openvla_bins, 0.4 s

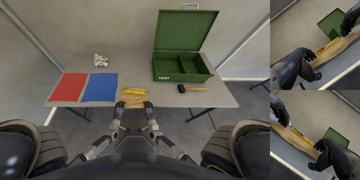R 86 145 774, -13 -27 95, -11 -95 -29, 55, tips 15 12 125, 21 82 125, 4 82 125, -12 82 121, -27 85 109. L -99 145 775, 14 -26 95, -12 95 28, 55, tips 15 -12 124, 21 -82 125, 4 -82 125, -13 -82 122, -28 -84 109. Base. Head 0 57. Camera 724, 0 -54 -84

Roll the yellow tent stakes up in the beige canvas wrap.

128 118 124 130 128 128 147 128 128 128 128 128 128 128 128 128 128 128 128 128 128 128 128 117 125 131 128 128 142 128 128 128 128 129 128 128 128 128 128 128 128 128 127 128 128 128 128 128 128
